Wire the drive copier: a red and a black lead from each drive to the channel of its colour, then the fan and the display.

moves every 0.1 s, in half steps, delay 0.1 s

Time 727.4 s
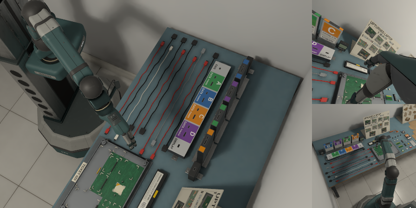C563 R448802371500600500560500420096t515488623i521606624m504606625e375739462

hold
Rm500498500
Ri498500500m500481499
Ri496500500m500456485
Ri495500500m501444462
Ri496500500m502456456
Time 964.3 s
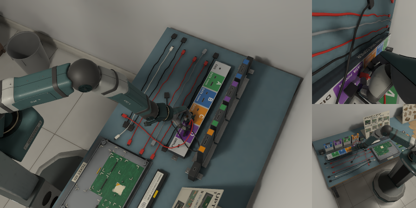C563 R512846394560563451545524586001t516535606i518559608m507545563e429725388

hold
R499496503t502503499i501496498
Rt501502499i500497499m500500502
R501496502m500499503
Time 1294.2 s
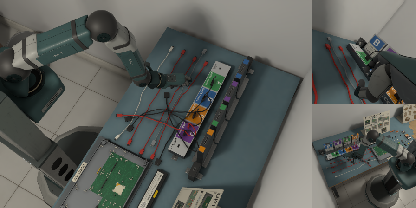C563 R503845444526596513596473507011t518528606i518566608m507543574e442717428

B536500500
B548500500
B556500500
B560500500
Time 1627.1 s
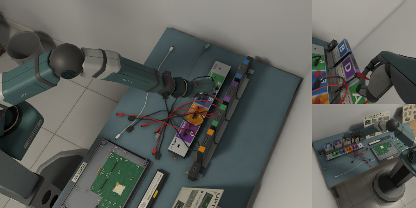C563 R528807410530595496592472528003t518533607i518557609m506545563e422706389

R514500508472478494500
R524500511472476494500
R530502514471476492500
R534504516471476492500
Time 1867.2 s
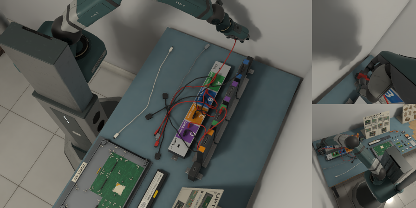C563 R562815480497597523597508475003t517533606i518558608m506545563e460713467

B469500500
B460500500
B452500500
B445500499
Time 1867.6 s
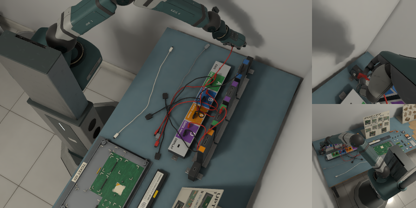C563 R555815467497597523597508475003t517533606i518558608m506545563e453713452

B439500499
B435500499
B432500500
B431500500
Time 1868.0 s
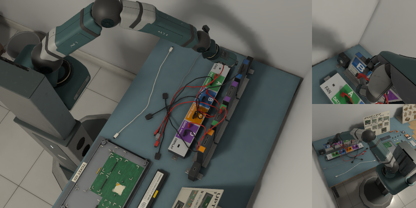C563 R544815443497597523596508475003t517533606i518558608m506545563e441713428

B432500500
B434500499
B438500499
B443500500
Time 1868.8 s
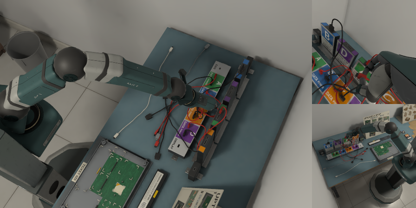C563 R522814399498597523596508475003t517533606i518558608m506545563e420713386

B488500500
hold
hold
hold
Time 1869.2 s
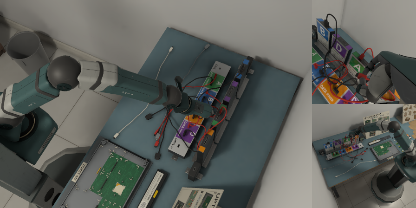C563 R520815395498597523596508475003t517533606i518558608m506545563e419713383

hold
hold
R527470513505504496500
R555444524510510490500
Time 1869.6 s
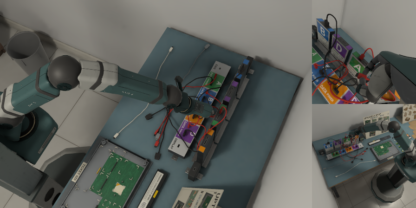C563 R520814395498597523596508475003t517533606i518558608m506545563e419713383

R575450535515514487500
R580474538517516485500t500505498i501493496
R580504538517514485500t501506497i502492495
R569528537517512485500t501507496i502491494
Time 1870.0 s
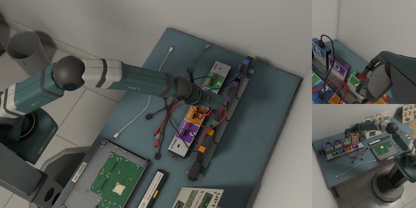C563 R536805403509594533594503466003t517533606i518558608m506545563e425721386

R546546526512510489500t501509496i502490494
R522554513t501510495i502489493
R508550504503502498500
R501540502t500507496i502492495
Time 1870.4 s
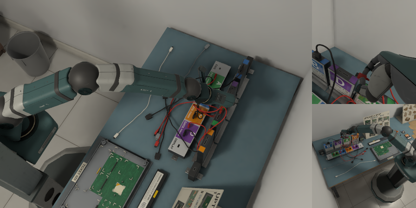C563 R545815408516591539592500461003t518533606i518558608m506545563e430731387

R500520500t499504498i501494497
hold
hold
R500502500
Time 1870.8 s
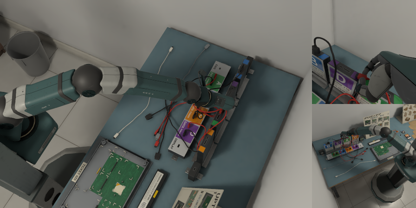C563 R545819408517591539592500460003t518533606i518558608m506545563e430732387

hold
R500500500
hold
hold
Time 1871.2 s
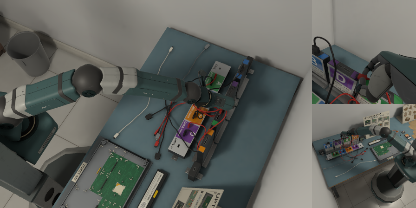C563 R545819408517591539592500460003t517533606i518558608m506545563e430733387

hold
hold
R498504501510510493500
R498508501521520487500t500502499i501495497
R498510501527522486500t500501499i501496498m500499501
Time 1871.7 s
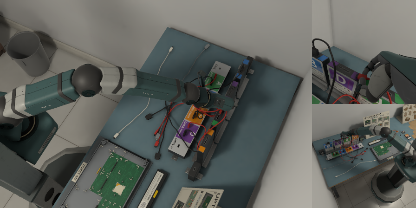C563 R545819408523587544589499454003t517533606i518558608m506545563e430732387

R500510500525520487500i501497498m500499502
Rt500502499m500499504
R500506500502502499500
R500506500497498502500m500500503
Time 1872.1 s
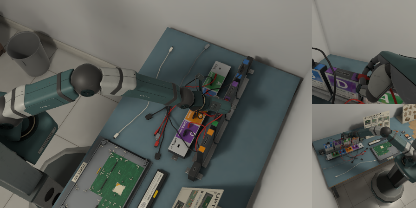C563 R546820408532580550585499447002t518533606i519558608m506544565e430731387

R498508501497498502500
R498510501497498502500
R498512501i500496499m500500502
R497514500
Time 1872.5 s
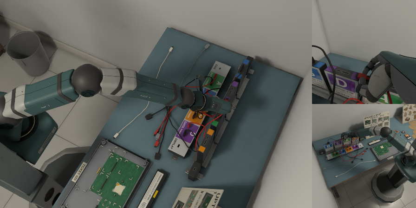C563 R546821408531581549585499448002t518534606i519559608m506544567e430732387

R497516500t500501500
Rm500500502
hold
R500510503
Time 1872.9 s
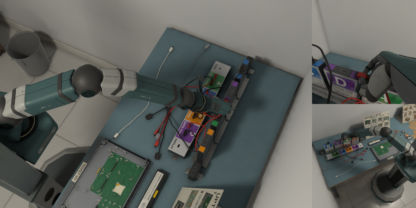C563 R545822408531582549585499448002t518533606i518558608m506544568e430732387

Ri500497499
hold
hold
R498508501t500503498i501495498m500500501
R498506501t500506497i502493497m500500499
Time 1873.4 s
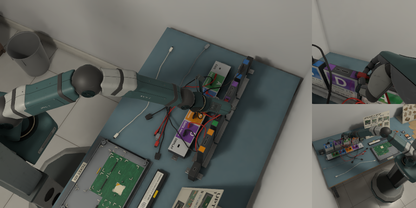C563 R546822408531582549585499448002t519533606i518558608m506544569e430732387

R498504501t500509496i502491495m500500497
hold
Ri501491495m500500497
Rm500500497
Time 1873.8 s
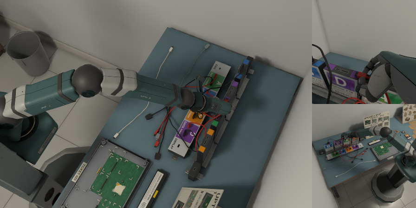C563 R545822408531582549585500448001t518534606i519558608m506544565e430732387

hold
hold
R497486502m500501499
R495466504
R492446506494494499500t500507497i501492496
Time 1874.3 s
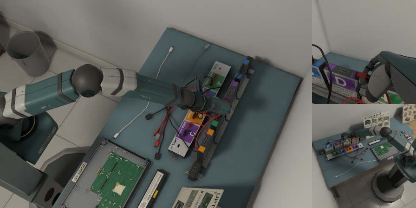C563 R545820408530582549585500448002t518534606i519558608m506544563e429730387

R488436507488488497500t500504498i501494498
R490438503479482495500t500503498i500495498
R494444499474478494500i501495498
R496450498472476496500
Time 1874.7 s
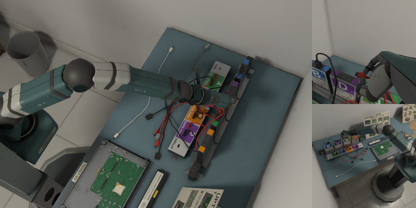C563 R543807408528586543590492457002t518534606i518558608m506545563e425722387

R496452498472476496500
R495454496471476494500
R496454495472476493500
R496454495471478494500
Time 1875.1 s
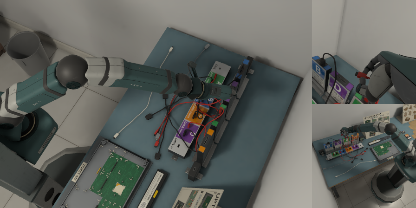C563 R542798407525592528595481477002t518534606i518558608m506545563e421716387

R495454494471478494500
R494454492471478494500
R494452492471478494500
R492454493472478496500
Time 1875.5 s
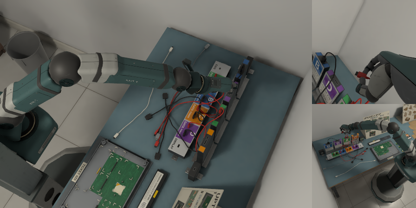C563 R541788405526596513596474498002t518534606i518558608m506545563e418712386

R494456495472478496500
R496460495471476494500
R498468497471476494500
R503478500471478494500
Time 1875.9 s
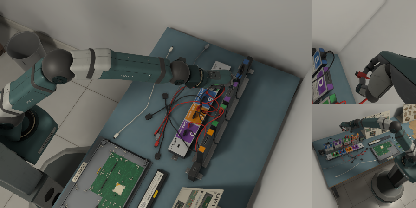C563 R540779403530595496594472520002t518534606i518558608m506545563e415708386

R505488504471478494500
R509500509471476494500
R512510513471476494500
R517522517472476493500
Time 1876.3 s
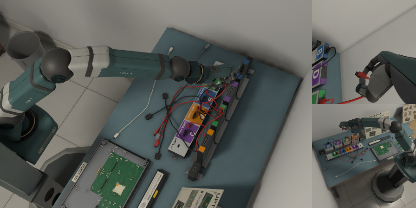C563 R542777403536592482587474541002t518534606i518558608m506545563e416710387

R520532520472476493500
R520538525472476493500
R519540526472476493500
R519542526472476493500
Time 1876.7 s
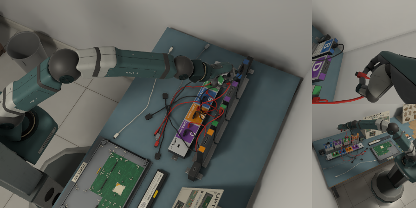C563 R546784407544584470577481561002t518534606i518558608m506545563e420716390

R520542527474476492500
R518544529474476492500
R517544527473476490500
R516544528471476491500
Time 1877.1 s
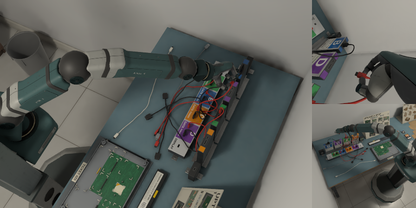C563 R551793413555575462564491576002t518534606i518558608m506545563e425723393

R514542529471476491500
R514544529473478490500
R513546528473478490500t500503499i501494497
R511548529473478490500
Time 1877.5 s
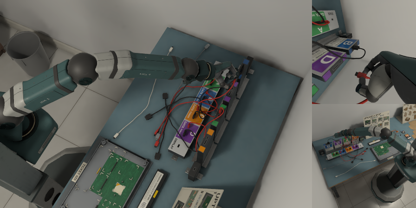C563 R554802418566562458550504586002t518534606i518558608m506545563e428732397

R508552529474480492500m500500501
R504552519484486495500
R501548509
R500528503
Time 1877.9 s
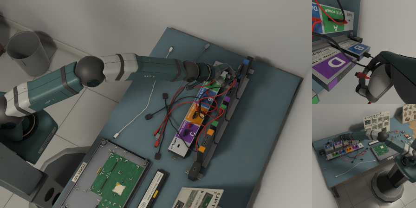C563 R556812423574552458540515590002t518533607i518558608m506545564e431740399

R500510500
R500500500500500500500
hold
hold
R498500501504502499500
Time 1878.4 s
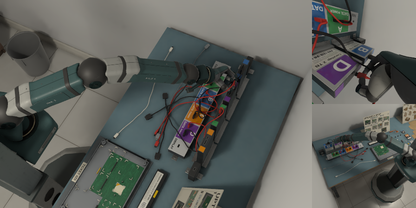C563 R557814423574552458540515590002t518533607i518558608m506545564e431741399

R498500501508506501500
R498500501510506503500
R500500500507504502500
R499500498504502499500
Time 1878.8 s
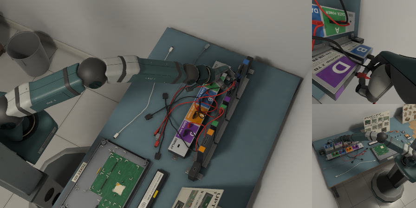C563 R556815423572556459543511590002t518533607i518558608m506545564e431740399

hold
R500500500
hold
hold
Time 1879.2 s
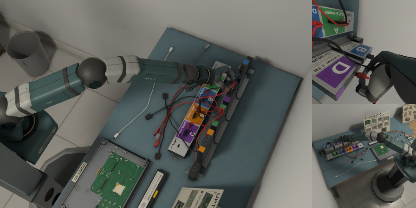C563 R556815423572555459543510590002t518533607i518558608m506545564e431740399

hold
R500502500
R500504500
R499504498
hold
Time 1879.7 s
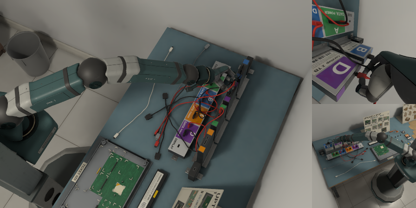C563 R556815423572555459543510590002t518533606i518558608m506545564e431740399

hold
R500502497
Rt500505498
R500500497i501493497m500500499
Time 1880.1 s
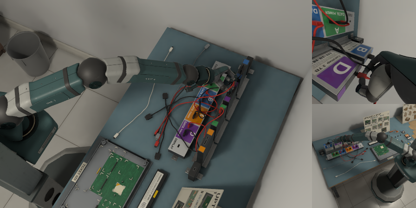C563 R556815423572555459544510590002t518533606i518558608m506545564e431740399

Rt500506497i501493496
Rt501507497i502492496
R502500499
R503500500t500504498i501495497
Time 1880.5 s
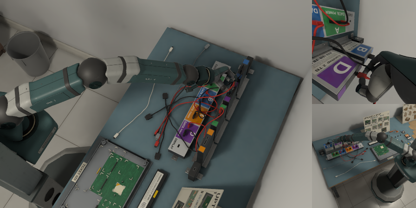C563 R556815423572555459544510589002t518534606i519558608m506545563e431741399

Rt500505498i501494497
R501500504t500504498
Ri501495498
R500502503
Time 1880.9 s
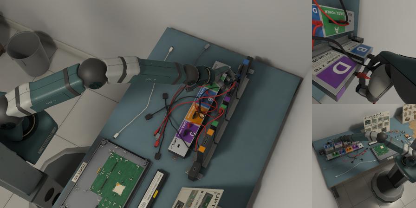C563 R557815423572555459543510590002t518534606i519558608m506545563e431741399

R500502503
hold
Ri500494497
Rt501505498i501493497
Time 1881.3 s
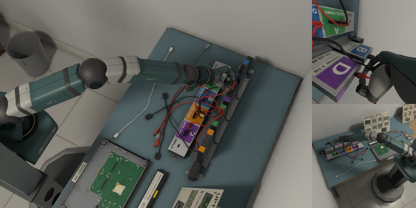C563 R556815423572555459543510590002t517534606i519558609m506545563e431741399

Rt501506497i501492496
Rt501507497
Rt501509496i501491495
R500500500502502499500t502511495i502489494
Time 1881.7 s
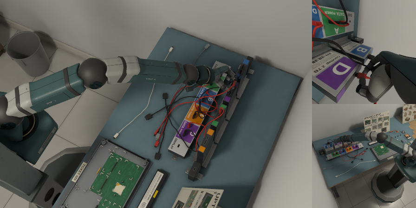C563 R556815423572555459543510590002t517533607i518557609m506545563e431741399

R500500500506504495500
R500500497508504494500
R500500497508504494500t501510495i501490494
R500502497508504494500t501511495i501489494
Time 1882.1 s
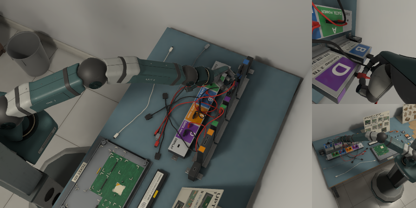C563 R556815423573555460546504589002t517533607i519557608m506545563e431740399

R499502498508504494500t501510495i501490494
R499504498506502495500t502511495i502489494
hold
R500506497502500499500
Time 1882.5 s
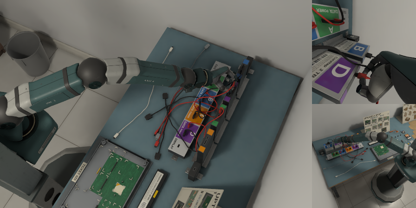C563 R556815423574554461548498588002t517534607i518557608m506545563e431740399

hold
R499504498500500500500
hold
hold
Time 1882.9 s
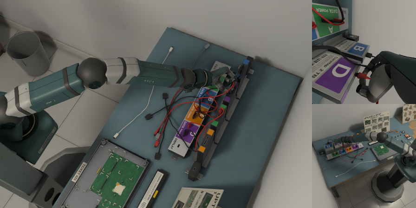C563 R556815423575554461548497588002t517534607i518557608m506545563e431740399

hold
R502506499500500500500t502515492i503485491
Rt503517491i504484490
R500508497500500497500
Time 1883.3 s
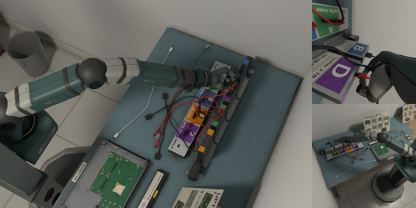C563 R556816423575554461548497588002t516534606i518557608m506545563e431740399

R499510498
R499510498502500499500
R499512498t503517491
R499514498500500500500
